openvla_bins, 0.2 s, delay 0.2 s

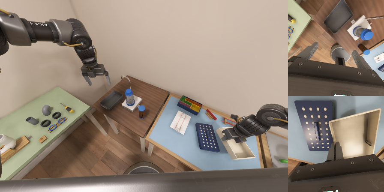R 506 269 600, -1 66 76, 100 -4 5, 2. L -281 -82 609, 0 66 75, 100 -3 2, 110. Base. Camera 714, 0 -66 -75

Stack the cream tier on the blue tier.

110 100 147 128 110 108 0 128 128 128 128 128 128 255 128 128 128
